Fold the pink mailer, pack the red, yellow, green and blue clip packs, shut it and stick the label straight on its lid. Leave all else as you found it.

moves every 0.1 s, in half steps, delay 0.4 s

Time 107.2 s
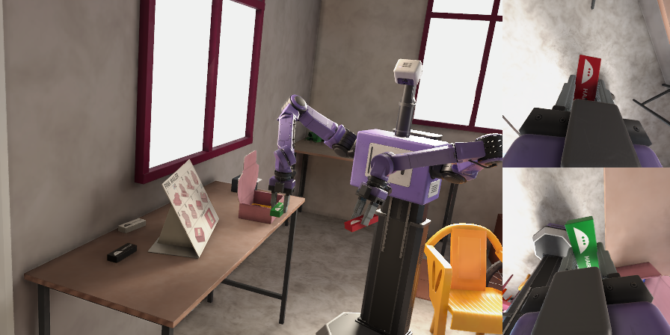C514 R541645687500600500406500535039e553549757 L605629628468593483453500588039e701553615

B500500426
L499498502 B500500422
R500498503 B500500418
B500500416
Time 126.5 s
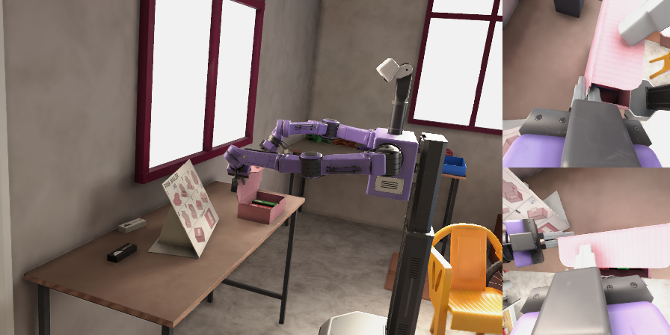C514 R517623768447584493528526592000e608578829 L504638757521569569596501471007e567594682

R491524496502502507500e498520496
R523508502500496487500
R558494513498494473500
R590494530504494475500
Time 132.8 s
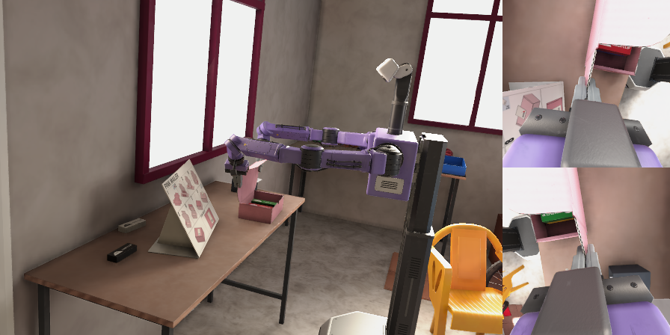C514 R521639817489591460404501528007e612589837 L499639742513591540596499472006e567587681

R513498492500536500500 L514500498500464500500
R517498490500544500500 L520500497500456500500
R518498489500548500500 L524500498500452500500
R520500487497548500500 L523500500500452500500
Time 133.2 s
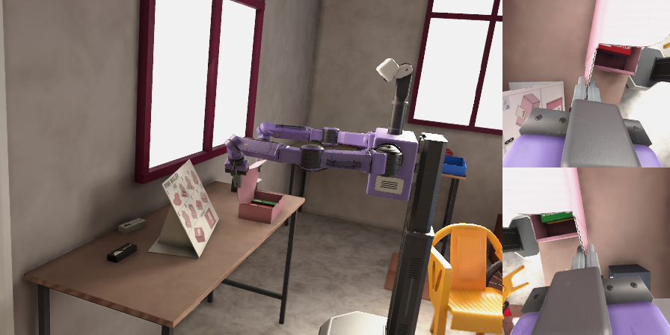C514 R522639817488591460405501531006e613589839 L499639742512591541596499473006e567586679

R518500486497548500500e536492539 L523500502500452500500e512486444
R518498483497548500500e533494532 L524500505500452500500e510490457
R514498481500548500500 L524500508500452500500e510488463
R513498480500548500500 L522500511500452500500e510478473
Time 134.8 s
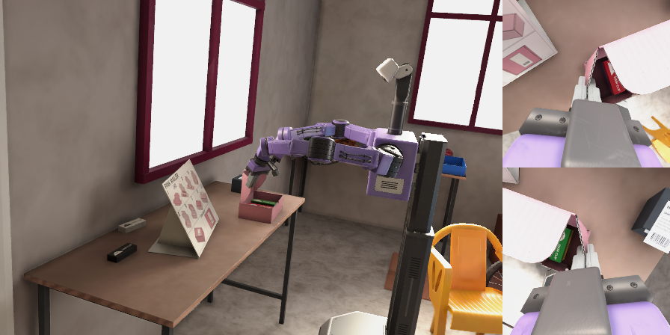C514 R530639808459591491479501598006e626580853 L511639745471591530571499571006e571573658

R493498480500548500500 L506500519498452499500
R493498480502548501500e468484459 L506500519500452500500
R499502482502540507500e479488472 L509504514501460508500
R511510486506526522500e496494495 L518510506506474522500
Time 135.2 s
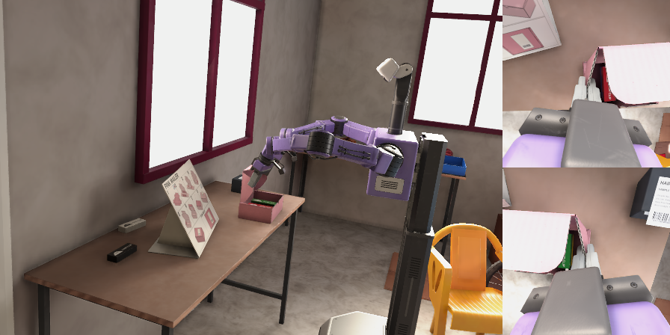C514 R530639804458591503507500600006e622575849 L514639747463591521549499587006e570569663

R523516490511512536500e512496514 L525518496509488534500
R531522488512504544500e519506524 L530524493513496542500
R533526490514500545500 L532528491514500545500
R530530490514500545500 L530530493512500547500
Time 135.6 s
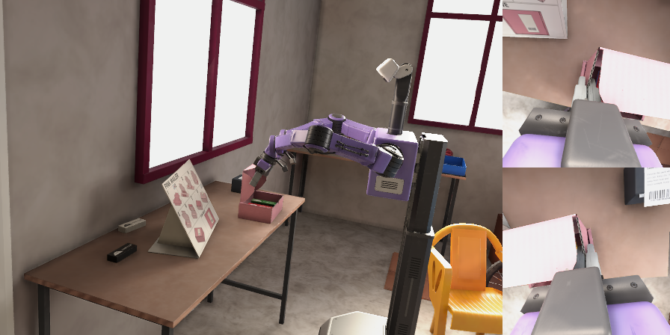C514 R530639801459590515535500594006e617572843 L515639751457590510521500598006e570565671

R527532490514500545500 L528534493512500547500
R526534492514500545500 L526536495514500545500e490542497
R523536492514500545500 L524536495514502545500e487558500
R522538491512498547500 L521538496514502545500e486568512
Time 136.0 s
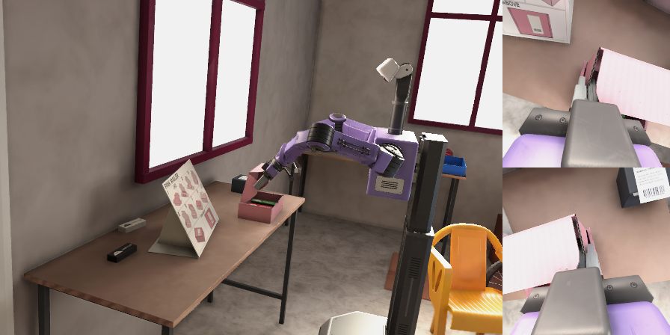C514 R535643799439576523538503592006e620574847 L520643749437576514518497598006e571565668

R516532492510498540500 L517532498512502541500
R512522494508498526500 L510522500
hold
hold
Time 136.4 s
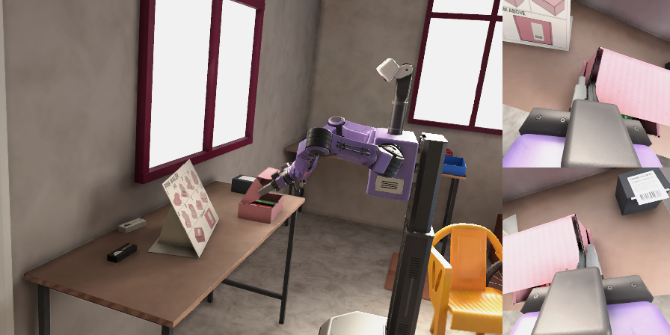C514 R539648798422556528537505593006e619581847 L525648748419556519519495598006e569573668

hold
hold
R498500499500500500520
hold
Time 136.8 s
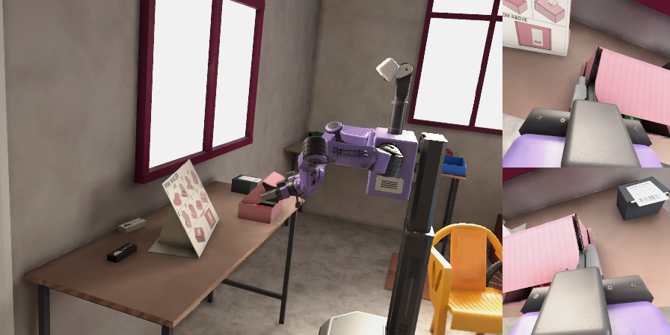C514 R541652797414542530536507593006e618585846 L526652748412543522521493598006e568578669

hold
hold
L500500500
hold
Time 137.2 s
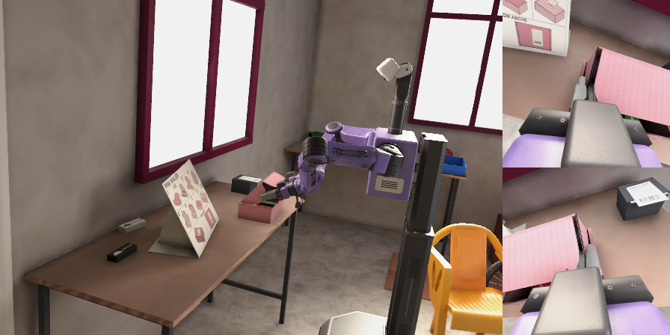C514 R541652797414542530536506593012e618585846 L526652748412543522521493598006e568578669

R519496502500496493500
R557490501501488478500e534476535 L500500500502500501500
R580484513496484462500e558450556
R575482534484484448500e583432570
R544472551471488438500e592424564
R510460550462490434500e582430547
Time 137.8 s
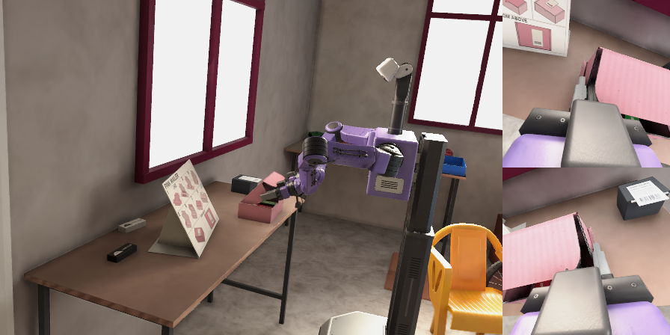C514 R544651797415545528534505594026e620583848 L526652748412543522521493598006e568578669

R482440537458490433500e558438526
R457418520457490435500e522450501
R439406504454488438474e484466481
R428408486452488441500e452484461
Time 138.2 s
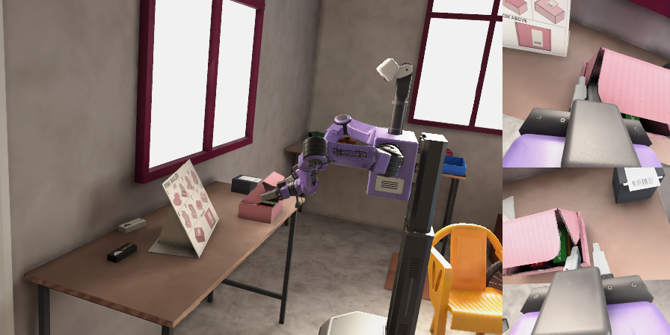C514 R553648804433573515528506596026e633572858 L526652748412542522521493598006e568578669

R424428461450486450500
R424468425452486467500
R425502401456488482500
R424524388460492490500e420558430
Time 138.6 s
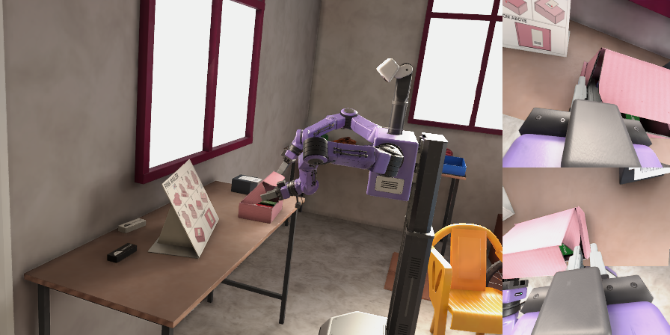C514 R545634807463593492528519594000e633566856 L526652748412542522521493598006e568578669

R425532386462494494500
R427534385462494494500
R439532401468494496500
R468528433
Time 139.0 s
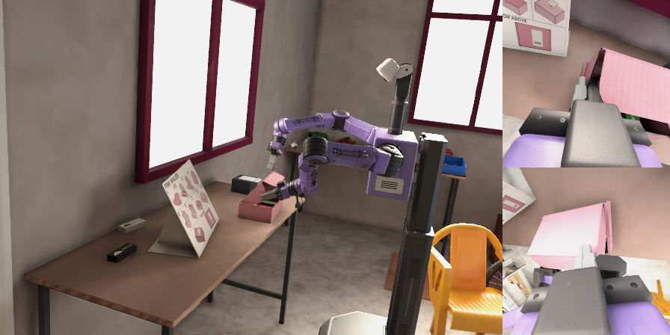C514 R534631795479593468526536590000e623569848 L526652748412542522521493598006e568578669

R494522465
R511518488
R515514496 L500502500500498500520
hold
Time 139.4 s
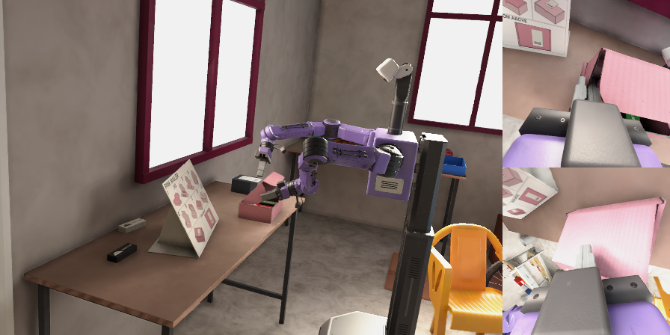C514 R522636776485584449523554581000e609581832 L526652748412542522521493597006e568578669

L500500500
hold
hold
hold
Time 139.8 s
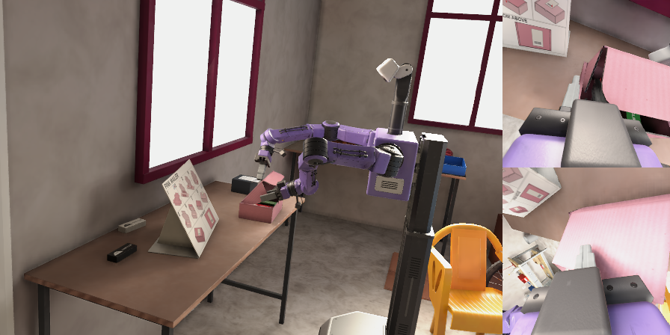C514 R524639775484584448523555580000e610581834 L526652748412542521520493598026e568578669

L519496492496504495500
L558492476488512486500
R504506498 L596486459485518476500
R512512497 L620482453488516466500
R518520496 L624476468500510460500
R522524494 L613470503513506460500
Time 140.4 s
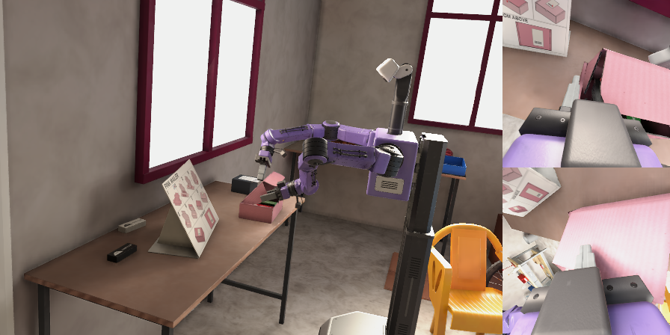C514 R524639775484584448523555580000e610581834 L527652748412543522521493598026e568578669

R521526496e505514514 L591466549525504466500
R519528494 L565464594535502474500
R517526498 L534478621540502480474
R511518498 L504506631542500484500
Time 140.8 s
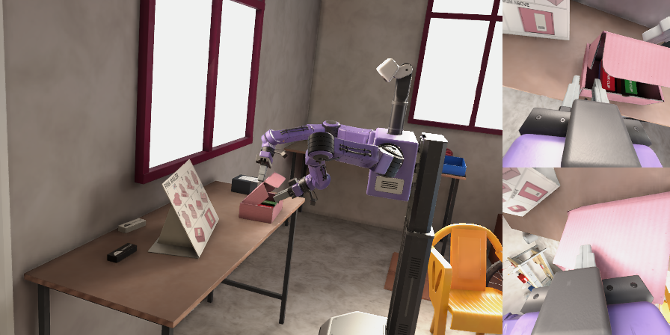C514 R525640774484584448523555580000e610581835 L544649741422558526528495596026e571571659

L486524612537500488500
L484524571525500494500
L490512533
L497502510506502499500
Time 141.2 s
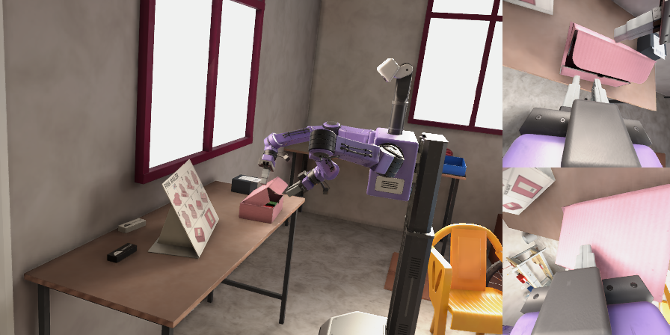C514 R529644773484584448523555580000e612583837 L557643755434564539527471592000e570570664

hold
hold
hold
hold
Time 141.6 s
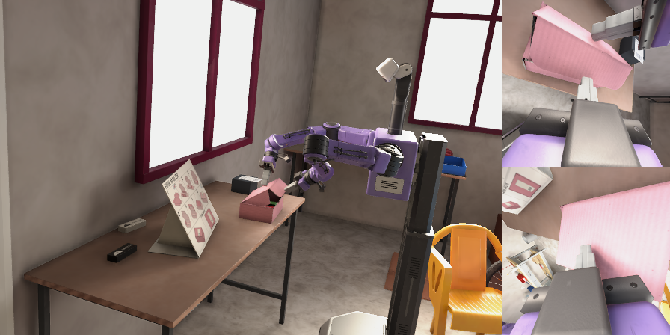C514 R529645773484584448524555580000e612583838 L555647767436561548525458587000e568575669

R502504504500498500500 L491514508500496500500
R505506506500496500500 L482526517500494500500
R507508508 L476534519
R505510506 L471532516
R506510502501498498500 L470526510
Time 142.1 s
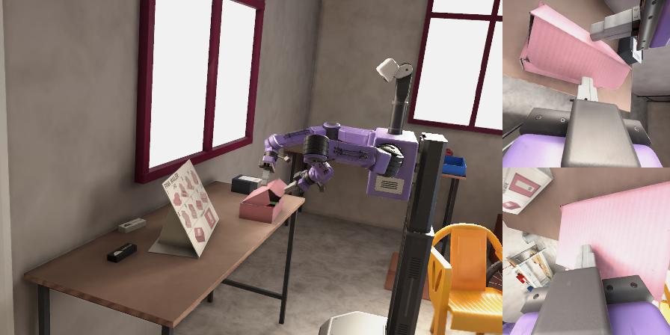C514 R529645773484584448523555580000e612583838 L555647767437561548526458587000e568575669

R506510499 L471522508
R507512498 L472516507
R507512498 L474512505
R507514498 L476508505
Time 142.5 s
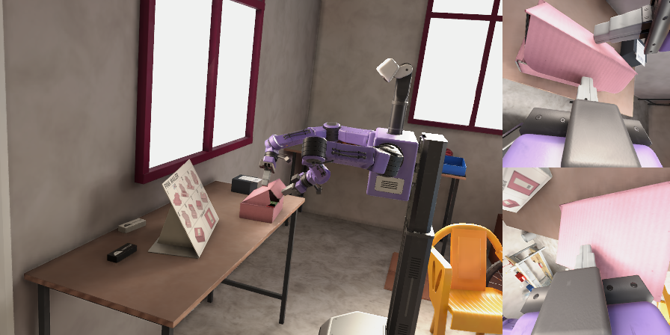C514 R530645774485584447522555581000e613584838 L551652770436561547524458587000e567578673

R508514499 L479506504
R507514498 L485508504
R510516497 L493510502
R510518497 L500510500
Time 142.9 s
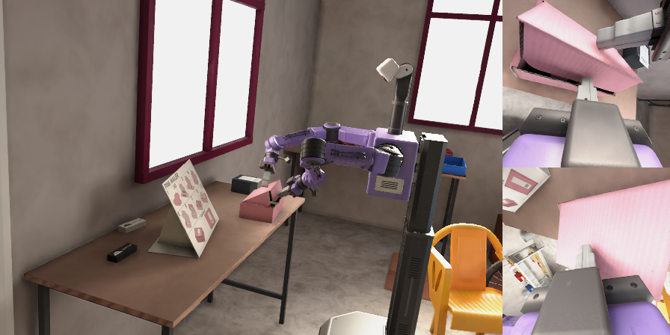C514 R530646774485584447522555581000e613584839 L547655771436561547524458587000e567580674

R510520497 L507512498
R510520497 L510512497
R510520497 L515512496
R507520498 L517510498
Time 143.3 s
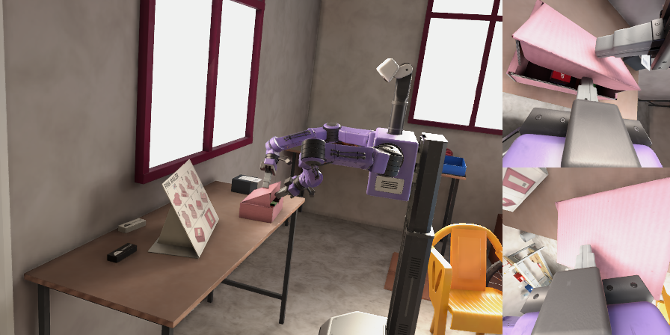C514 R531648774485584448522555581000e613584839 L545656771436561547524458587000e567580674

R507518498 L518508496
R506514499 L512504497
hold
hold
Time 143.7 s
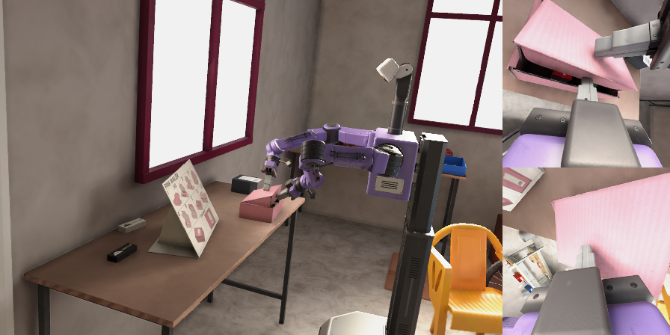C514 R532651773485584447522555581000e613585839 L547658771436561547524458587000e567581675

hold
hold
hold
R501508498 L516486469494502495500
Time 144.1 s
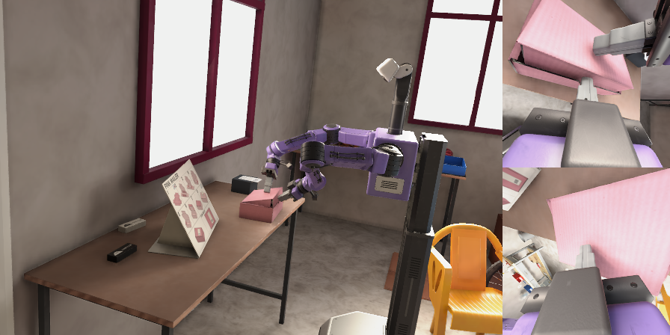C514 R533653773485584448522554581000e613586839 L549659770436561547524458587000e567582675

R503516500 L528470436486504492500
R504522498 L528458403478506486500
R504522498 L520454387472508481500
R504522498 L510452380468508479500
R503522500 L507450378468508479500
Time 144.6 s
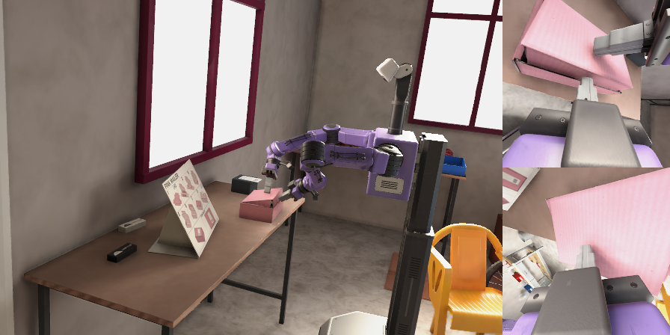C514 R533654773486584447522554581000e613586839 L551657767437563546524460588000e567580671

R501524498 L507450378470508477500e569438389
R501524498 L508452383471508478500e571454396
R500524500 L508466416479506484500
R500522500e501518498 L505482454487504490500
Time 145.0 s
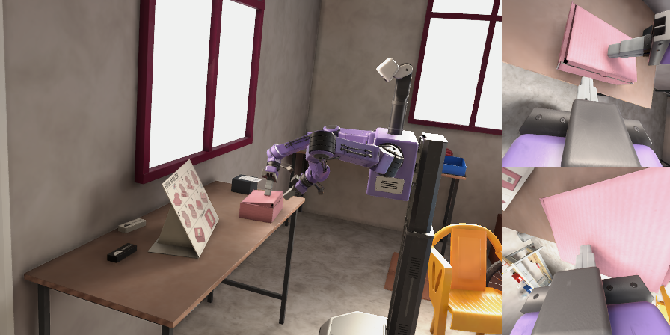C514 R534657773486584447522554581000e613587839 L553650750445574538524471592000e572570659

R500516500
hold
hold
L497500500
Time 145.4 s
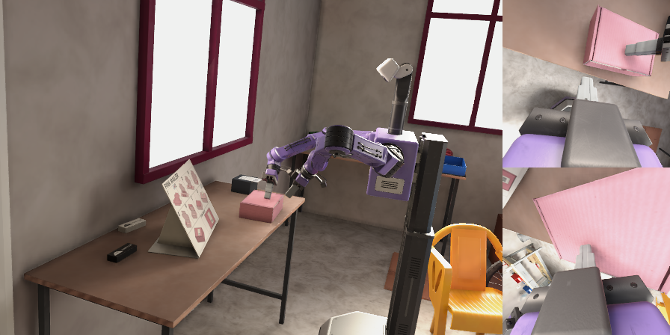C514 R534661773485584448522554581000e613590839 L554642732455584529526482595000e583561640

hold
hold
hold
R500510500
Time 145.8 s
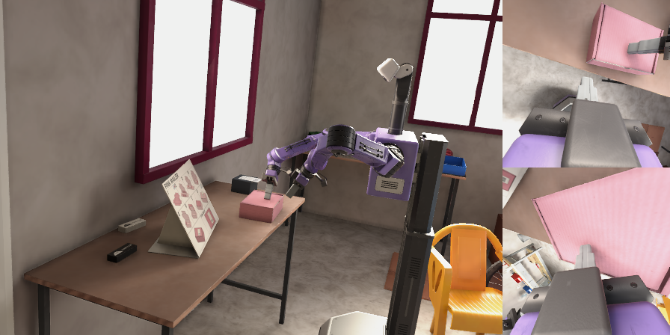C514 R534661773485584447522555581000e613591839 L554642731456585528526483595000e584560640

L496500502
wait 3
R502488507
R498468516504498501500
R473448540524490511500
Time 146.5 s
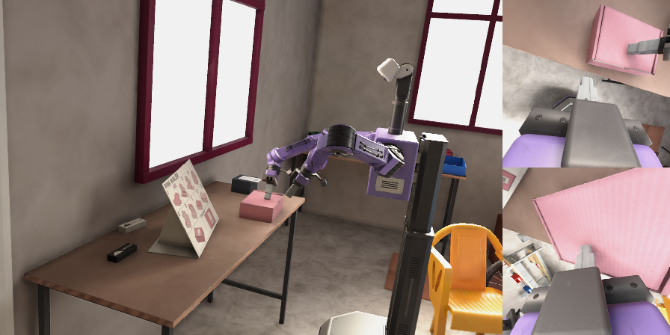C514 R534661773485584447522555581000e613591839 L554642732455585528526483595000e583560641

R445440564547482520500
R431444575567478531500e476430459
R429452577578478533540e478432453
R437462580581480536500e483440460
R446470585582480534500
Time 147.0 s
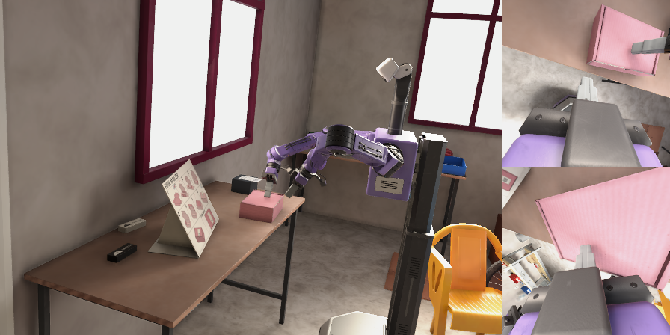C514 R532656777484587453518550585000e612585838 L554642732456585528526483595000e583560641

R463480590583480530500 L502500501
R475488594584480528500
R487496593586480525500
R497502593586478522500e496470475
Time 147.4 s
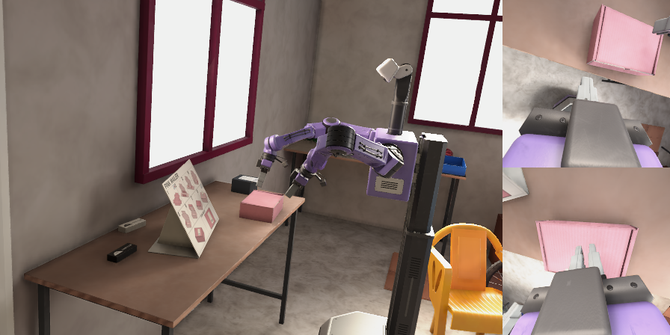C514 R522649788473595484502517599028e610577833 L554642732456585528526483595000e584560640

R506506595585474517500e497480480
R513508595584470511500e498490489
R519506597582464504500e502488497
R524502601580460500500e509488512
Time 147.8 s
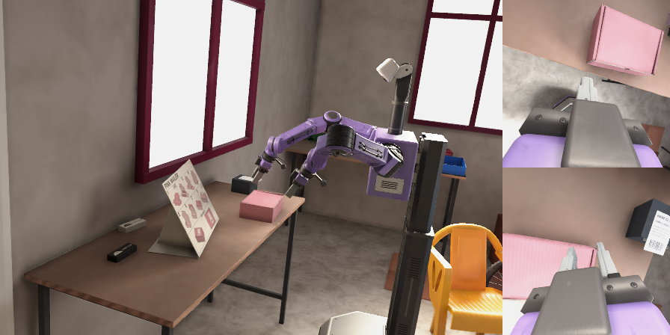C514 R517647805456585529491464593040e608567826 L554642732456585528526483595000e583560641

R531496611574452495500
R541494621562450491500
R549490627538458486500
R554492621516472485500
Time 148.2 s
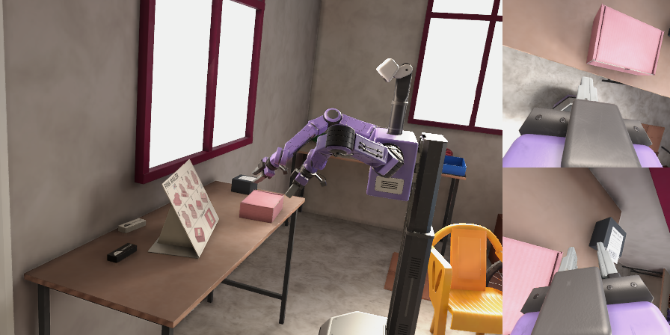C514 R519648819445564553482428567040e608566825 L554642732456585528526483595000e583560641

R543492592501486488500
R528496556498494493500e538486543
R511498526
hold
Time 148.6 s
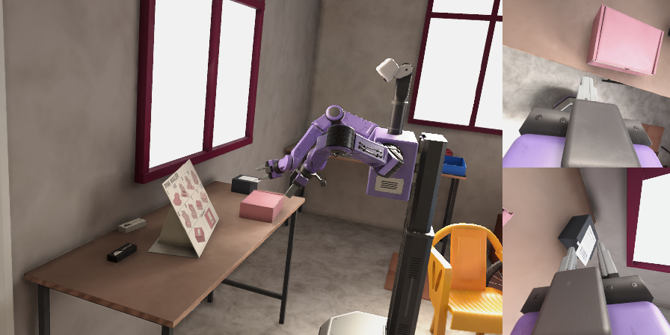C514 R525647838432546557465411530040e614561833 L554642732456585528526483595000e583560641

R500500503
hold
hold
R502518501509500512495
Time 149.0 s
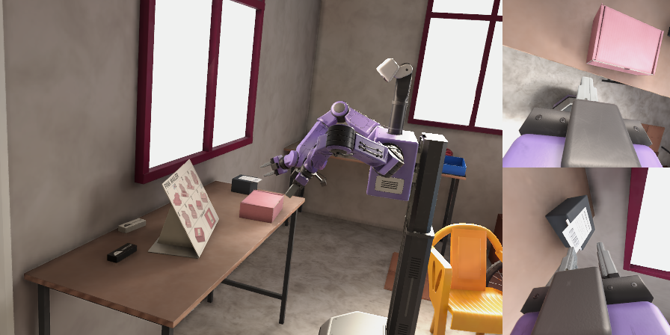C514 R530646850431549553459413527040e621557841 L554642732456585528526483595000e583560641

R500536503518500523500
R500552500525500534495
R500554500527498540500
R501554498527498540494
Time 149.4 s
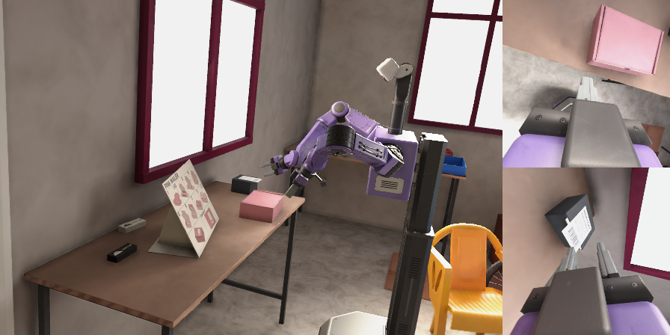C514 R530646851430548553460412526036e621558842 L554642732456585528526483595000e583560641

R501550498526498539500
R496536502518498529500
R490520507511498518500
R483508512
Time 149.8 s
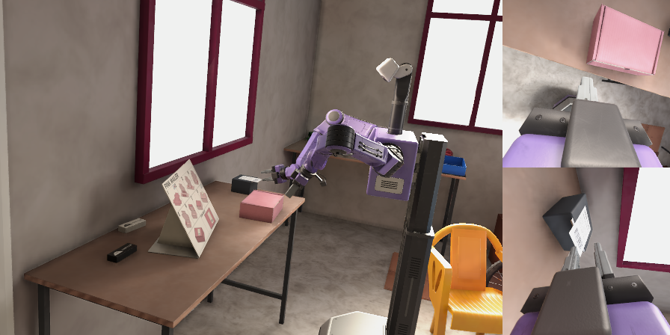C514 R530655851423525559478403512025e615572840 L554642732456585528526483595000e583560641

R481504516504500505500
R478502516502500504500
R478502516502500504500
R478504516502500504500
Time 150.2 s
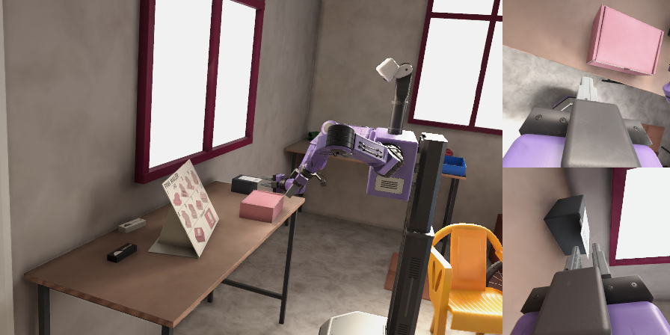C514 R529660852420509559491400504025e612583838 L554642732456585528526483595000e583560641

R478502516502500504500
hold
hold
R499500502
